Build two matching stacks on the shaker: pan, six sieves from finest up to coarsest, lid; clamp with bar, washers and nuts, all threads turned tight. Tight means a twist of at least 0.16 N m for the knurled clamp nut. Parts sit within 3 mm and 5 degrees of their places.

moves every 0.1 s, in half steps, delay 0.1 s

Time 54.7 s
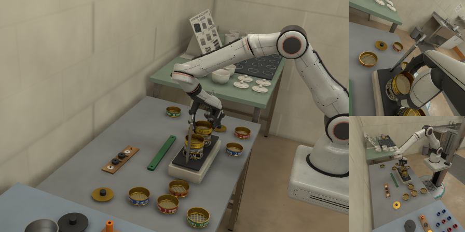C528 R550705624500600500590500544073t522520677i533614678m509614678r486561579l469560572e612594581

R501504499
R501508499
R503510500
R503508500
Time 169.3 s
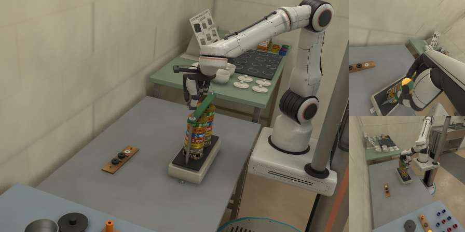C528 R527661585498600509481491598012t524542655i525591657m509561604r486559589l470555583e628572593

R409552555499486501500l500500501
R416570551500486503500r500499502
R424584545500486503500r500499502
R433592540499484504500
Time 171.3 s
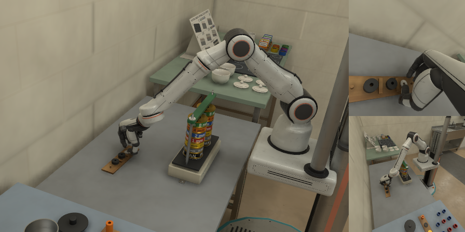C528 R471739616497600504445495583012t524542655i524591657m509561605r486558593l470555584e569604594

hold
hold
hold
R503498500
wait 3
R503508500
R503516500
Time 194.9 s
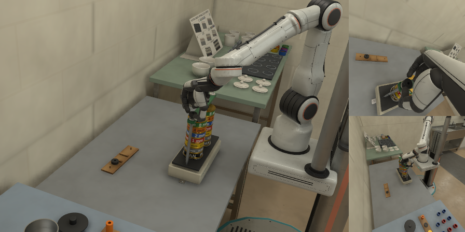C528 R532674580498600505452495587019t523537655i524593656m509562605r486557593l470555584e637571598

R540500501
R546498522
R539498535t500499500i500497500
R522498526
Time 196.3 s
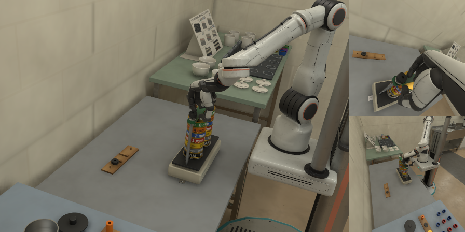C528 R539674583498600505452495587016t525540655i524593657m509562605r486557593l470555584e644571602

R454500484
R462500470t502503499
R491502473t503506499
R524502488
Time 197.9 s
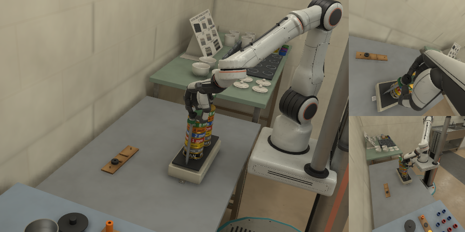C528 R538674581497600505452495587015t525541655i524594657m509562605r486557593l470555584e642571601

R480498517
R456500495
R459500475
R474500467t504505499
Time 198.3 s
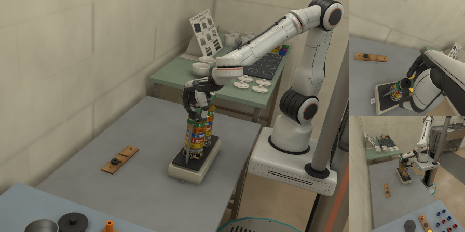C528 R533674581498600504451495587020t521536655i524593657m509562605r486557593l470555584e639571599

R509502480t503505499
R538500499t501501500
R546498522
R536498535t499499500
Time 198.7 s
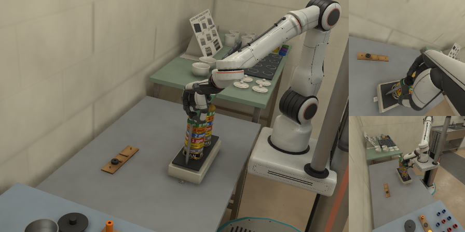C528 R535674578497600505452494587016t525541655i524596658m509562605r486557593l470555584e637571598

R505498528
R473498512
R456500489
R458500471
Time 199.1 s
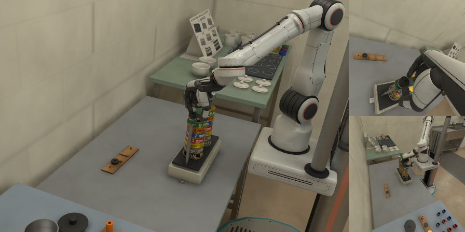C528 R535674582498600504452495587019t521537655i524593657m509562605r486557593l470555584e641571600

R483502471t504505500
R517502483
R542498506t501501500
R546498528
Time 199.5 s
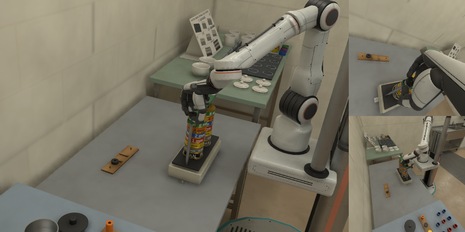C528 R533674577497600505452494587016t525541655i524594657m509562605r486557593l470555584e636571597

R528498534t499500500
R497498525
R467498504
R454500484
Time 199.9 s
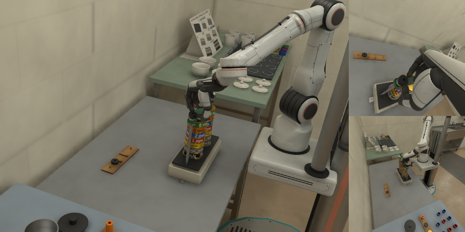C528 R537674583497600504452495587016t523540655i524593657m509562605r486557593l470555584e642571601

R465500470t503502499
R491502473t504505499
R526500492t502503499
R548498512t500501500
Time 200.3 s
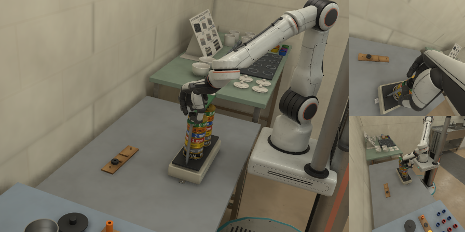C528 R532674577498600505452494587015t525541655i524593657m509562605r486557593l470555584e635571597

R541498528
R521500533t499499500
R486498520t500499500
R460498499
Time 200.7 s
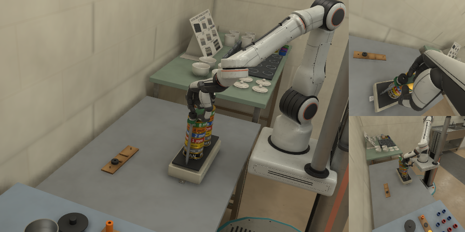C528 R537674583497600504452495587015t524541655i524593657m509562605r486557593l470555584e642571601

R457500478
R464500468
R482500478t503505499
R496500493t501502500
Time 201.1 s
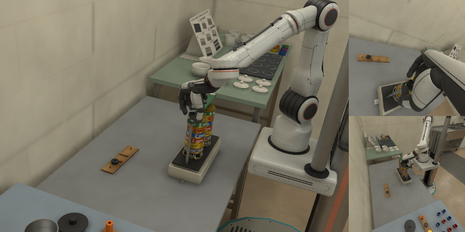C528 R530674578498600505452495587016t524540655i524593657m509562605r486557593l470555584e635571597

hold
Rt499500500
R506498503
R523498503
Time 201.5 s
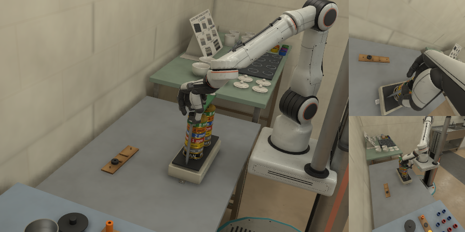C528 R530674577498600505452495587015t525541655i524593657m509562605r486557593l470555584e634571596

R541498505
R548498518
R539500532
R509498530
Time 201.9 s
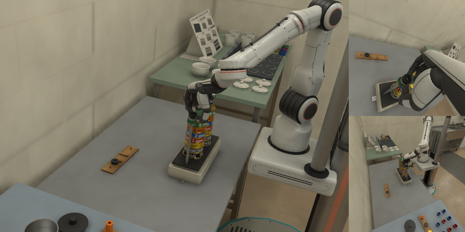C528 R537674580497600505452495587016t524541655i524595657m509562605r486557593l470555584e640571600

R477498517
R459500492
R458500474
R478500471t504504500
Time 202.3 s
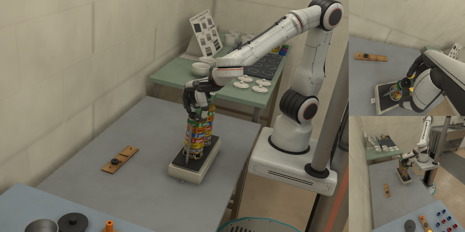C528 R533674581498600504451495587019t521537655i524593657m509562605r486557593l470555584e639571599

R507502479t503504499
R537500501
R549498522t500500499
R533498534t499499500
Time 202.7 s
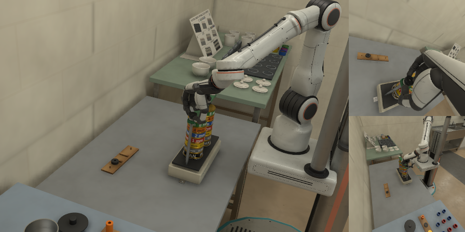C528 R536674579497600505452494587016t525541654i524595657m509562605r486557593l470555584e638571598

R504498530i500497499
R472500508
R454500487
R462500473
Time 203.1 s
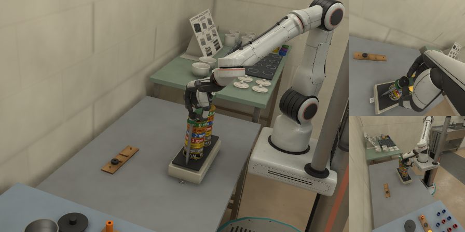C528 R535674582498600504452495587019t521537655i524593656m509562605r486557593l470555584e641571600

R483500471t503505499
R520500486t502504499
R545500506t501501500
R545498526
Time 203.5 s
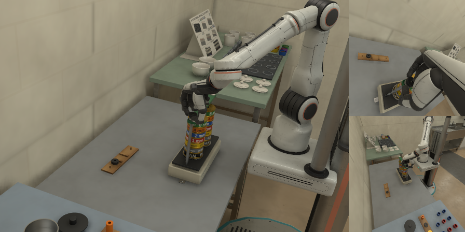C528 R534674578498600505452494587015t524541654i524594657m509562605r486557593l470555584e636571597

R531498534
R494498523
R465500507
R454500484
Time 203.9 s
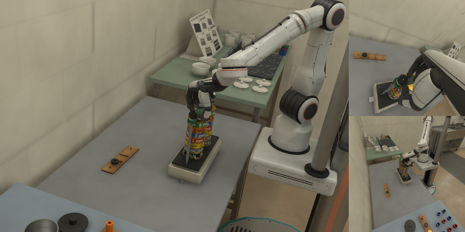C528 R536674583497600504452495587016t524540655i524593656m509562605r486557593l470555584e642571601

R462500470
R493502476t503505499
R527500488
R545498512t500501500
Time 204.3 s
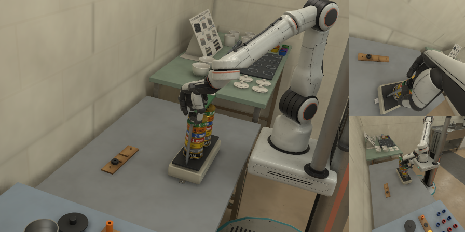C528 R532675578498600505452495587015t525541655i524593656m509562605r486557593l470555584e635571597

R543498530t499500500i500499500
R521498533
R488498522i500498499
R462500498i500499500
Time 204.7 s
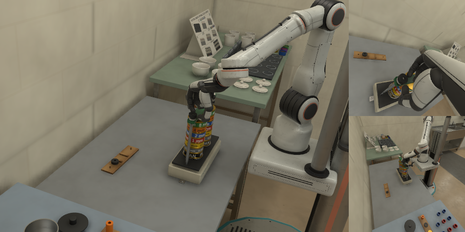C528 R538674583497600504452495587015t524541654i524593657m509562605r486557593l470555584e642571601

R454500478
R471500470t504503500
R500502475t503505499
R533500496t501502500
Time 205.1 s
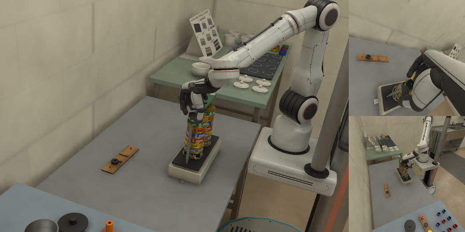C528 R532675577498600505452495587015t525540655i524593657m509562605r486557593l470555584e635571597

R548498518
R539498532t500499500i500499499
R515498533
R480500517i500499499
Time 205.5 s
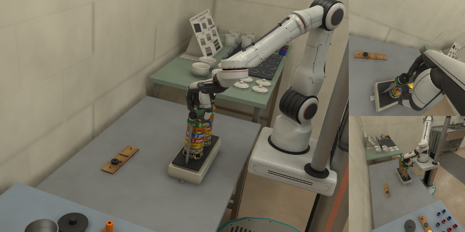C528 R538674582497600505452495587015t525541655i524593657m509562605r486557593l470555584e641571601

R456500495
R459500475
R475500468t503505499
R509502480t502505499
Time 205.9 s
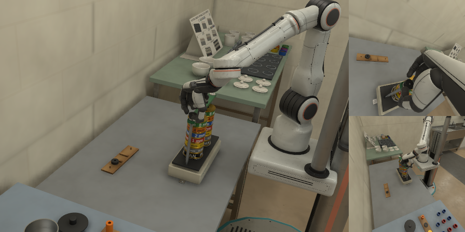C528 R531675579498600505452495587018t524538655i524593656m509562605r486557593l470555584e637571598

R535500499t500502500
R528498515
R507498518t499499500
R498498513
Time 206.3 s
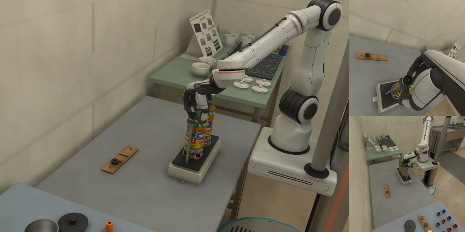C528 R535675579497600505452495587015t524541655i524594657m509562605r486557593l470555584e638571599

Rt500499500i500498500
Ri500499500
hold
Rt500503500i500497500
Rt500505500i500495500
Rt500499500i501495500
Rt500502499i500498499
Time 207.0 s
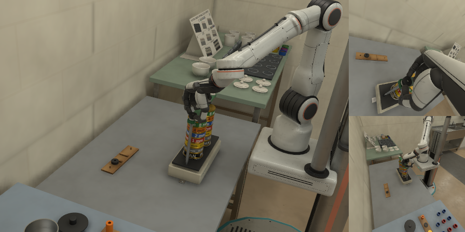C528 R535674580498600505452495587013t524542655i524591657m509561605r486557593l470555584e639571599

Rt501508497i501492496m500500497r500501497l500501498
R501500501t502513496i502490495m500500495r500500496l501501496
R501500501500504500500t501507497i501494497r500500496
R501498501500520500500t501508497i501493497m500500495r500500496l501501496
R501498501500536500500t501509497i501491497m500500496r500501496l501501497
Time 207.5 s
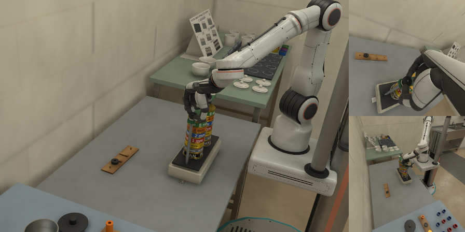C528 R535675580498600505454495589012t524542654i525589656m509562600r486557589l470556580e638571599

R500498500500544500500t501509497i501492497m500500496r500501496l501501497
R500498500500546500500t502507498i501493498m500500496r500501496l500501497
R501498501500546500500t503508497i501492497m500500496r500501496l500501497
R501498501500546500500t504510496i502491496m500500496r500501496l500501497
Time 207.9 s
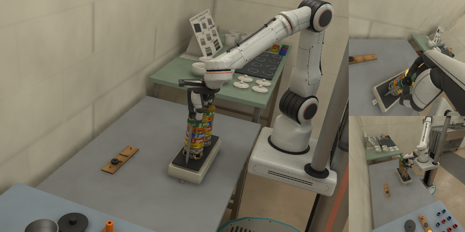C528 R535675580499600505490495599012t522542655i525590657m509562594r486558584l470558576e627572592

R501500501500548500500t504512495i502489495m500501496r500501496l500501497
R499500501500548500500t504514495i502489495r500501497
R497498500499546499500t505515494i502488494m500502498r499502498l500501498
R499498501499546499500t506516494i502486494
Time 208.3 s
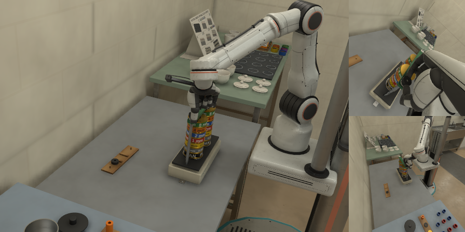C528 R535675579500600505520495598011t521543654i525588656m509563590r486559580l469559573e619573588

R499498501499546499500m500501499r499502499
R500498500500546500500
R501498501500546500500
R501498501500546500500
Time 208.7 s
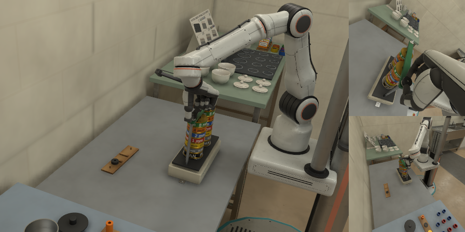C528 R535675579502600505552495585011t521544654i525588656m509564589r485561579l469559572e610576586

R501498501499546499500
R501498501499546499500
R501500501500490500500t509516494i502487494
hold
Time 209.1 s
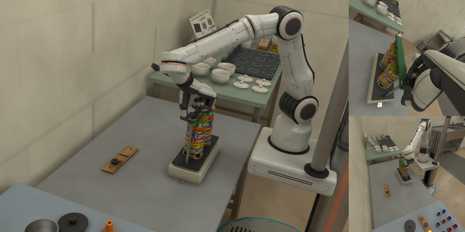C528 R535675579504600503574495567011t518543654i525588656m509564589r485561579l469559572e603579586

hold
hold
hold
R501498501501512501500
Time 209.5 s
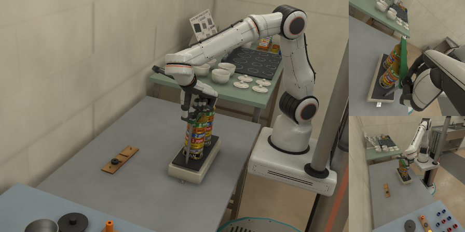C528 R535675579503600504565495576011t522543654i525588656m509564589r485561579l469559572e606578585

R501498501500522500500
R501498501500524500500
R503498500500524500500
R503498500500520500500t510516494
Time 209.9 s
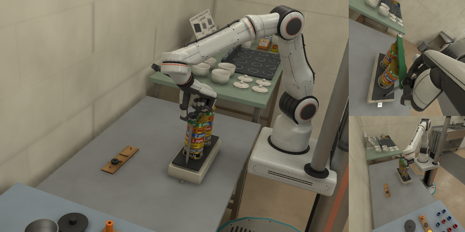C528 R535675579503600504574495567011t519543654i525588656m509564589r485561579l469559572e604579586

R501498501500494500500
hold
hold
R497498506500500500500
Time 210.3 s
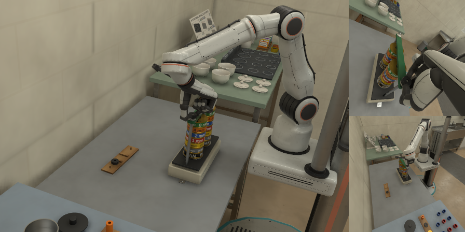C528 R535675579503600504574495567012t522543654i525589656m509564589r485561579l469559572e604579585

hold
R497498506500504500500
R497498506500514500500
R497498506500522500500
R497498506500524500500
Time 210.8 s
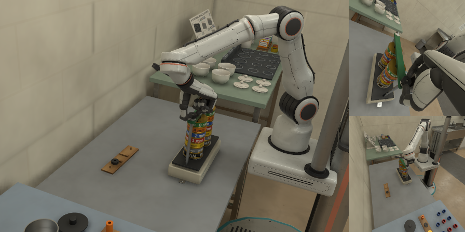C528 R535675578503600504578495563011t522544654i525588656m509564589r485561579l469559572e603579586

R496498507500524500500
R497498508500524500500
R497498508499524501500t509516493
R496498510499524501500
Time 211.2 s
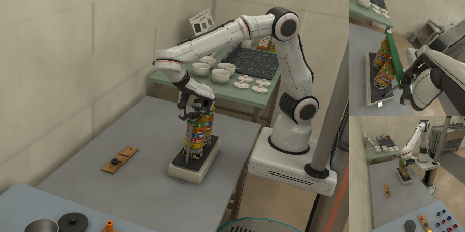C528 R535675578504600504587495548010t521544654i525588656m509564589r485561579l469559572e600580586

R496498510500524500500
R497498511500524500500
R497498511499522501500
R500498503500498500500
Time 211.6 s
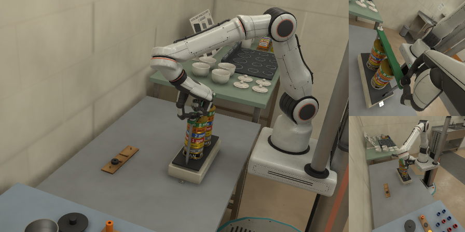C528 R535675578504600503594495533010t520544654i525588656m509564589r485561579l469559572e598581587

Rt512516494i502488495
R501498504
hold
hold
R498498507500510500500
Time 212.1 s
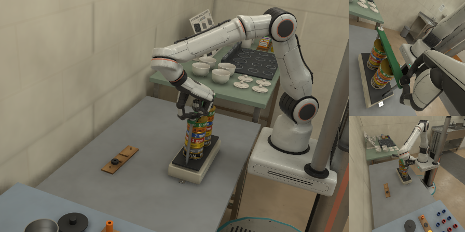C528 R535675577505600503593494537010t522545654i525587656m509564589r485561579l469559572e598581587

R498498507500520500500
R500498508499526501500
R498500510499526501500
R498498513500524500500t503514494i503488494
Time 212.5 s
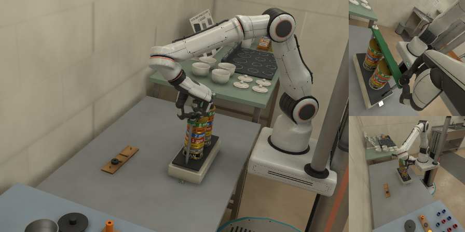C528 R535675576505600503597495524008t523545654i525586655m509564589r485561579l469559572e596582588

R500498514500524500500
R500498514499524501500
R500498514499524501500
R501498513499524501500
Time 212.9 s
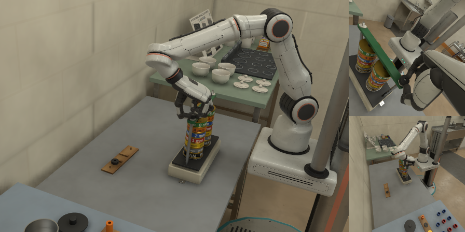C528 R535675576506600502599494508007t520546653i526585655m509564589r485561579l469559572e595582589

R501498513499524501500
R501498513499524501500
R501498513499524501500
R503498511499524501500
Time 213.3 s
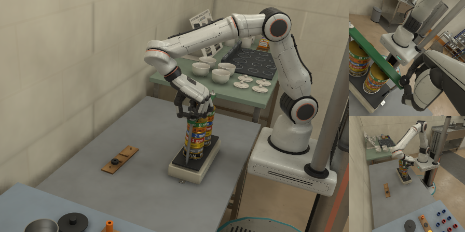C528 R535675576506600501599494489007t518546653i527585655m509564589r485561579l469559572e595582592

R503498511499524501500
R503498511499524501500
R504498513499524501500
R504498513500524503500
